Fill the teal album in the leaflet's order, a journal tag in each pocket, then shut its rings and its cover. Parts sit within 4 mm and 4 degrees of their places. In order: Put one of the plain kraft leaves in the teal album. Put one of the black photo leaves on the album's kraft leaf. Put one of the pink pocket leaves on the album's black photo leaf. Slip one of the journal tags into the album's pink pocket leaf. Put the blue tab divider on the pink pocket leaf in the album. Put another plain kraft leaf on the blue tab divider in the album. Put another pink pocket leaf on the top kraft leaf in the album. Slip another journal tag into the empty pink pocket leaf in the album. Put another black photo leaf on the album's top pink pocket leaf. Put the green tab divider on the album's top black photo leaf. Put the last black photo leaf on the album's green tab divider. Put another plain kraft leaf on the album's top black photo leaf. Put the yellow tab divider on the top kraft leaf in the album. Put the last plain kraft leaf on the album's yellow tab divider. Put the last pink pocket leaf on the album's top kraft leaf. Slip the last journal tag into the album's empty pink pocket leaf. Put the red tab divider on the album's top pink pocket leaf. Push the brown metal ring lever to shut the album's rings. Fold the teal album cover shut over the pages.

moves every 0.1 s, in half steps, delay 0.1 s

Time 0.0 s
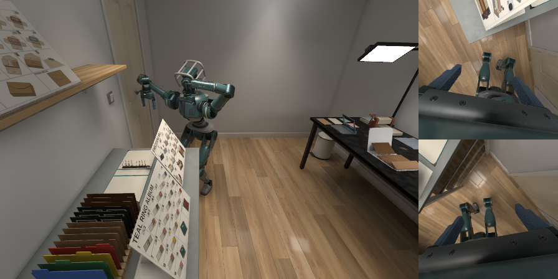C529 R382640622500600499414500552110e353599690 L465634587499600500414500551110e539593584

hold
R500496500 L500496500
R500486500e500486500 L500486500e500486500
R500472500e500470500 L500472500e500470500
R500460500e500460500 L500460500e500460500
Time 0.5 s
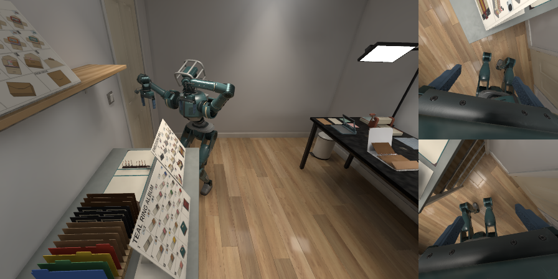C529 R382637622500600499414500552110e353596690 L465630587499600500414499551110e539590584

R500450500e502456499 L500450500e498458501
R500450500e502456499 L500450500e498458501
R500454500e500458500 L500454500e498458501
R500460500e500460500 L500460500e500458500
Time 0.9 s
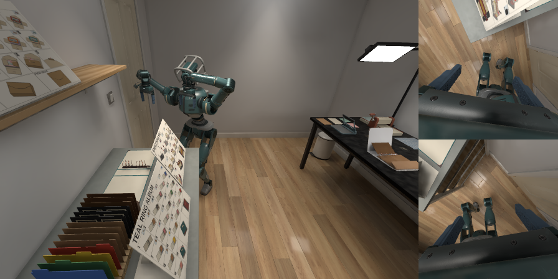C529 R381626622500600499415500552110e353587690 L465620587499600500414499551110e539580584

R500462500e500460500 L500462500e500460500
R500462500e500460500 L500462500e500460500
R500460500e500460500 L500460500e500460500
R500460500e500460500 L500460500e500460500
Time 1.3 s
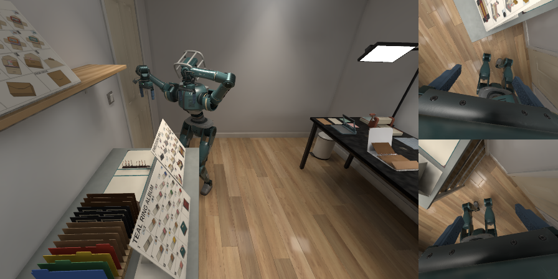C529 R381617622500600499414500552110e353578690 L465611587499600500414499551110e539572584

R500460500e500460500 L500460500e500460500
R500462500e500460500 L500462500e500460500
R500460500e500460500 L500460500e500458500
R500462500e498460501 L500462500e500460500
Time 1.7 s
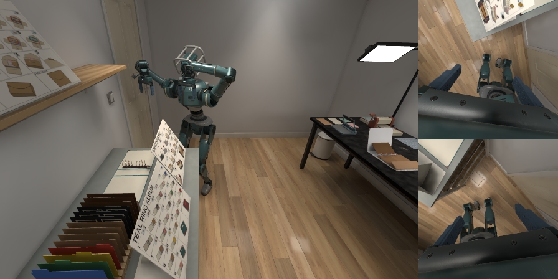C529 R382609622500600499414500552110e353569690 L465603587499600500414499551110e539563584

R500470500e498464501 L500470500e501462497
R500484500e497474499 L500484500e502474496
hold
hold
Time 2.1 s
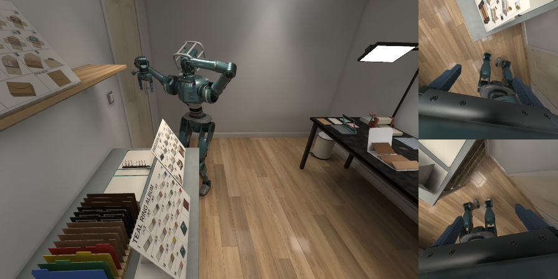C529 R382605622500600499414500552110e353564690 L465599587499600500414500551110e539557584

hold
hold
hold
B500501500
B500504500
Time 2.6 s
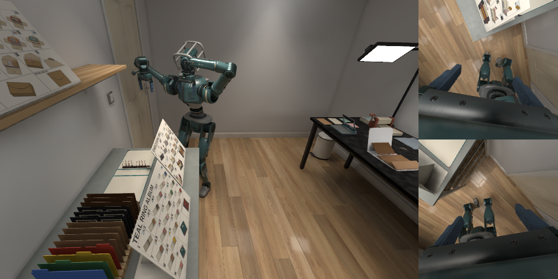C529 R382605622500600499414500552110e353564690 L465599587499600500414500551110e539557584

B500507500
B500509500
B500511500
B500514500
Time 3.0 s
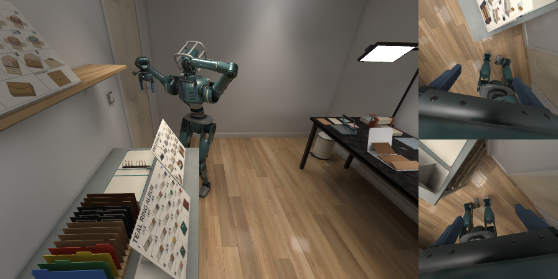C529 R385605620500600499414500552110e356564688 L468599585499600500414500551110e542557582

B499517500
B499519500
B500521500
B500523500
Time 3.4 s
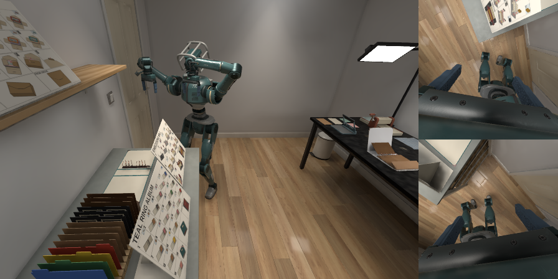C529 R392605616500600499414500552110e363564684 L475599581499600500414499551110e549557578

B500526500
B499528500
B499529500
B500531500
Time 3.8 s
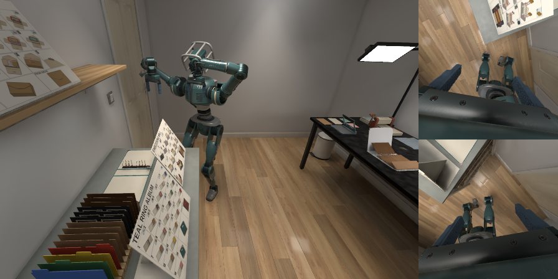C529 R402605610500600499414500552110e373564678 L485599575499600500414499551110e559557572

B500533500
B499534500
B499535500
B500537500
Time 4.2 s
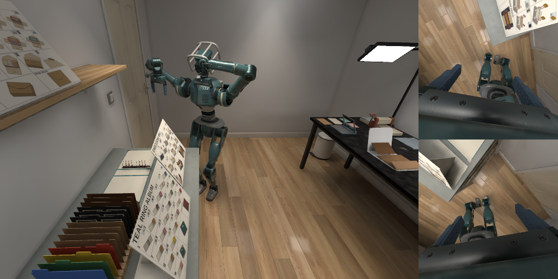C529 R415605603500600499414500552110e386564671 L498599568499600500414499551110e572557564

B500538500
B499539500
B499539500
B499540500
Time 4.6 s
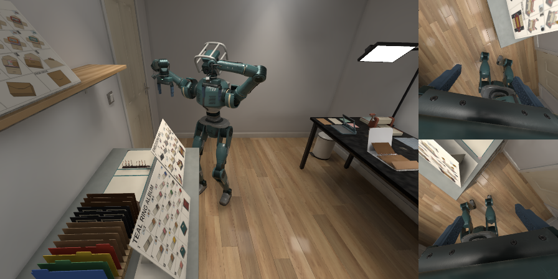C529 R429605594500600499414500552110e400564662 L512599559499600500414499551110e586557556

B500540500
B500541500
B499540500
B499540500
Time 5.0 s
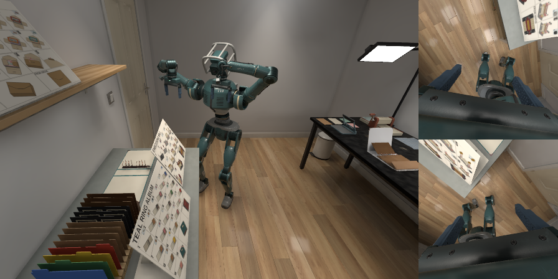C529 R444605585500600499414500552110e415564654 L527599550499600500414499551110e601557547

B499540500
B500539500
B500538500
B499538499
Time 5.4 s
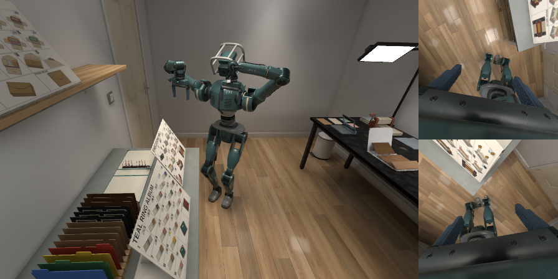C529 R459605576500600499414500552110e430564645 L542599542499600500414499551110e616557538

B499537499
B499535500
B500534501
B500532500
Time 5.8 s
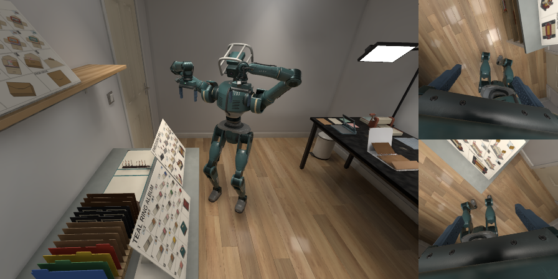C529 R472605569500600499415500552110e443564637 L555599534499600500414499551110e629557531

B500530500
B499529500
B499527500
B499525500
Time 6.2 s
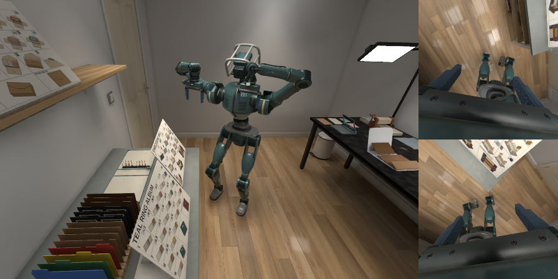C529 R483605562500600499415500552110e454564631 L566599528499600500414499551110e640557524

B500523500
B500521500
B500518500
B500515500
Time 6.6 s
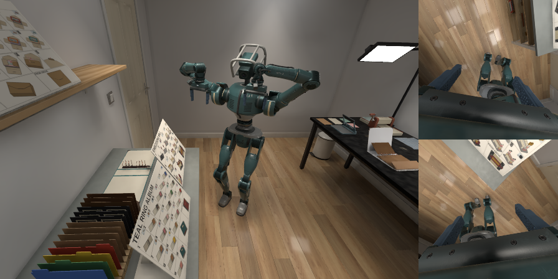C529 R491605557499600499415500552110e462564626 L574599523499600500414499551110e648557519

B500513500
B500511500
B500509500
B500506500
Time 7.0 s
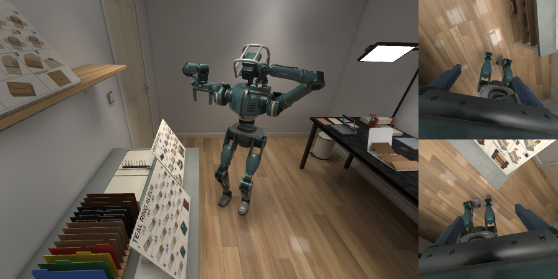C529 R495605555499600499415500552110e466564624 L578599520499600500414499551110e652557517

hold
B501501501
B507501504
B515502508
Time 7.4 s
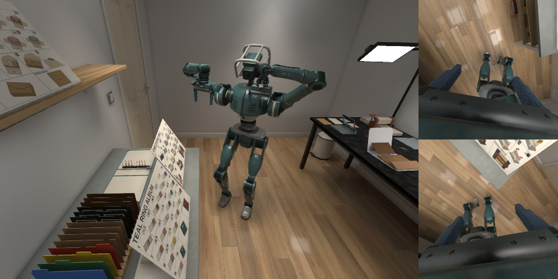C529 R496605554500600499414500552110e466564622 L579598520499600500414500551110e653557516

B524503513
B532504518
B539505522
B545506526
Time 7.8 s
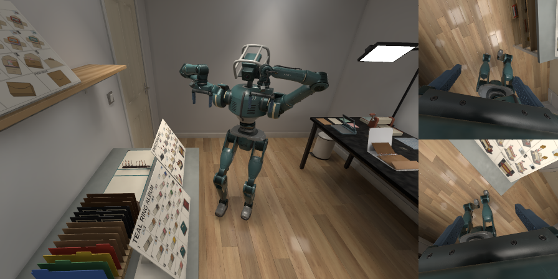C529 R493605537500600499412500547110e461564604 L578598507499600500411500547110e652557508

B551507529
B557508532
B561509534
B564510536
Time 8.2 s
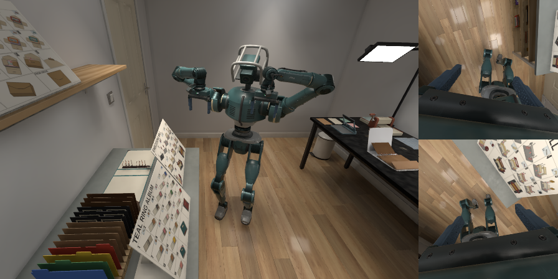C529 R491605506500600499408500539110e453564570 L578599485499600500407500538110e652557492

B568510539
B569510540
B570511540
B571511540
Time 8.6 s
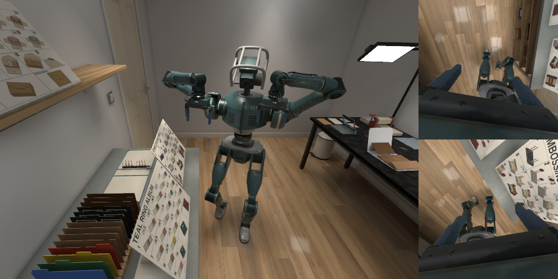C529 R492605468500600499404500527110e447564526 L582598457499600499404500527110e655557473

B569510539
B568510538
B565510537
B561509535
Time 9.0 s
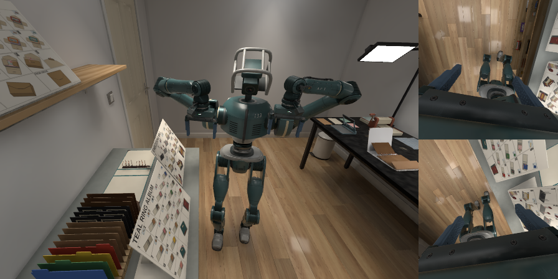C529 R498605430500600499401500516110e446564483 L588599429499600500401499515110e659557454

B556508532
B551507529
B546506526
B539505522
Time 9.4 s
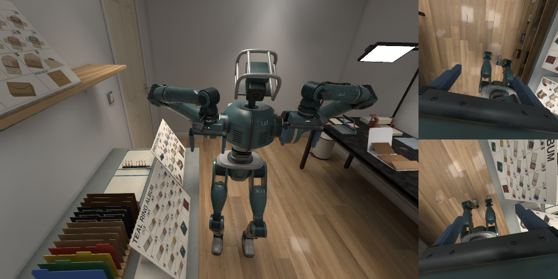C529 R506605402500600499400500507110e449564450 L596599409499600500400499506110e664557440

B532504518
B524503514
B517502510
B508501505
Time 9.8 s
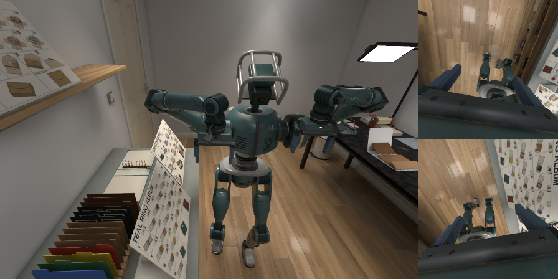C529 R511605388500600499400500503110e452564434 L600599399499600500400499502110e666557433

hold
hold
E497500
E480501
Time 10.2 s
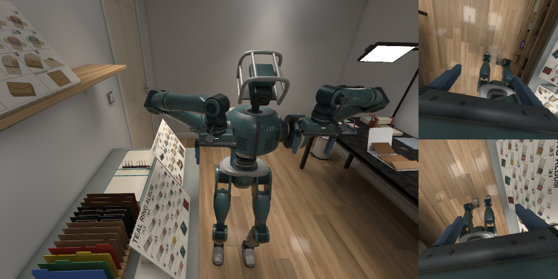C529 R511605388500600499400500502110e452564433 L600598400499600499400499502110e667557433

E450502
E416503
E387504
E372505
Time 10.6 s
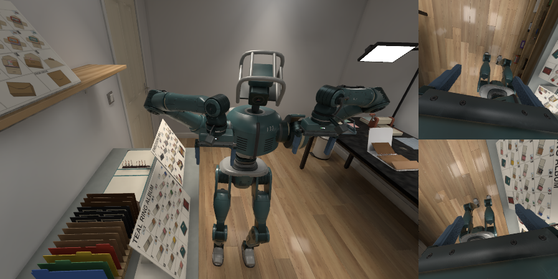C529 R511605388500600499400500502110e452564433 L600599399499600499400499502110e667557433

E373506
E389505
E420503
hold
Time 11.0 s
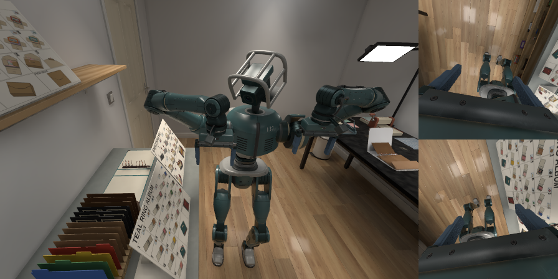C529 R511605388500600499400500502110e452564433 L600599399499600499400499502110e667557433

hold
hold
hold
hold
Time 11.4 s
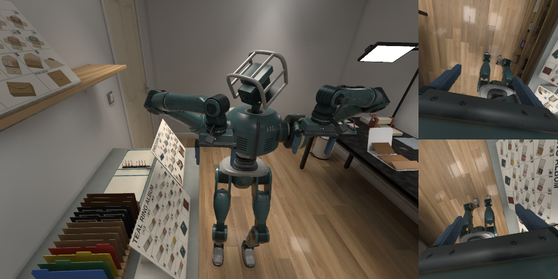C529 R511605388500600499400500502110e452564433 L600599399499600499400499502110e667557433

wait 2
R487506500500506500460
R470512498500514500460
R443522496500524500460
R423530495500532500460
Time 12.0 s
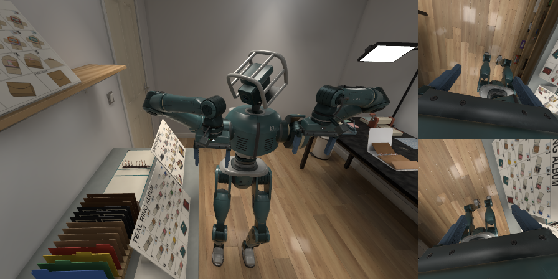C529 R505607387500600499401500513087e448567436 L600599399499600499400499502110e667557433

R410536494500538500460e455540538
R407538495502540501460e458540537
R406538493502542501460e460546534
R404540492500542500460e465546535
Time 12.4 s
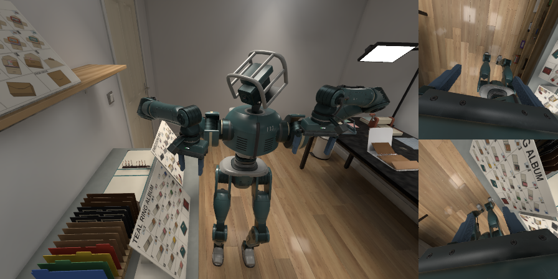C529 R485615386500600500409500541051e438577443 L600598399499600499400499502110e667557433

R403540494500542500462
R403538494500542500500
R406538493502542501500
R406538493502542501500
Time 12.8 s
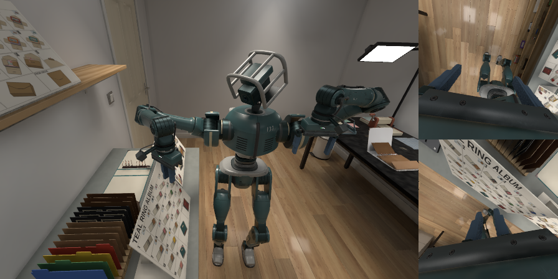C529 R464624384501600500426501568015e432587450 L600599399499600499400499502110e667557433

R406538493500542503500
R403538494500540503500
R403538494500540500500
R404538492500542500500
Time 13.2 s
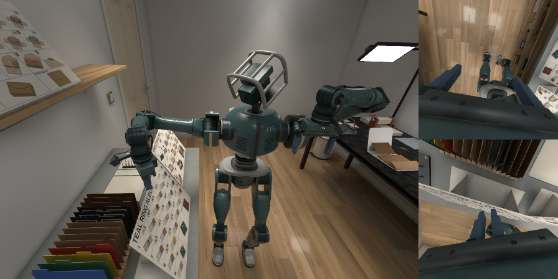C529 R443632383501600500450500587013e429595455 L600599399499600499400499502110e667557433

R406538493500542503500
R406538493500542503500
R409536493499540502500
R417534492499536502500
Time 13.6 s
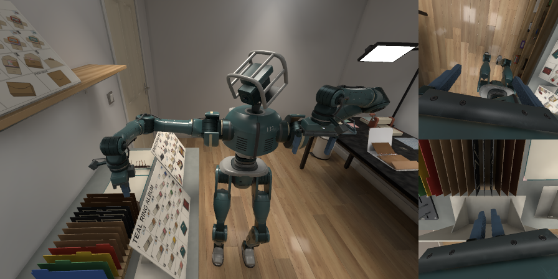C529 R423640382501600500480500598013e428599455 L600599399499600499400499502110e667557433

R437524494500526500500
R460514495499518502500
R481506497
hold
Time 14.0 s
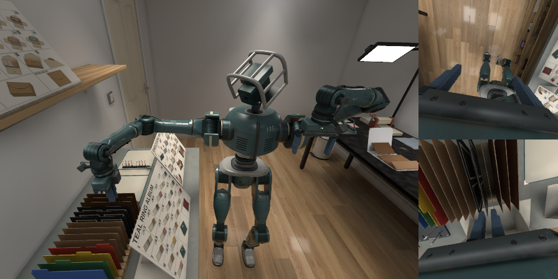C529 R413644381500600500494500600013e429599454 L600599399499600499400499502110e667557433

R500500500502500501500
R501500498
R501500498500500500500
hold
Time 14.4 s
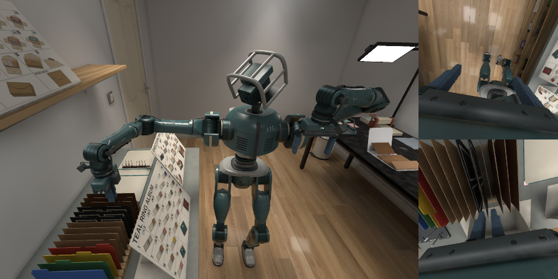C529 R413644381500600500494500600013e429599453 L600599399499600499400499502110e666557433

hold
hold
R500500497
hold
R501500498
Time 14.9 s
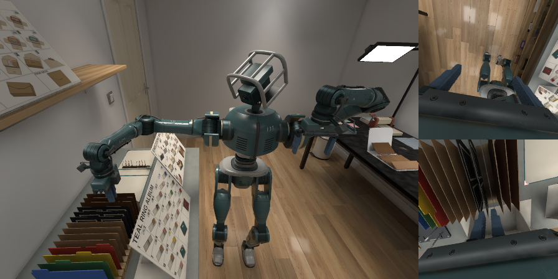C529 R413644380500600500494500600013e429599453 L600599399499600499400499502110e666557433

hold
hold
R491504492
R479512482
R463522466e512494458
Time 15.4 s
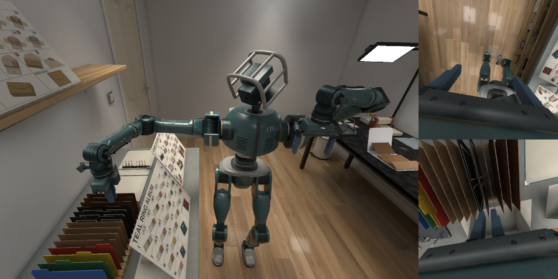C529 R412645379500600500494500600013e430598451 L600599399499600499400499502110e666557433

R452530454497502500500e515502439
R451536450
R455540454
R470540464
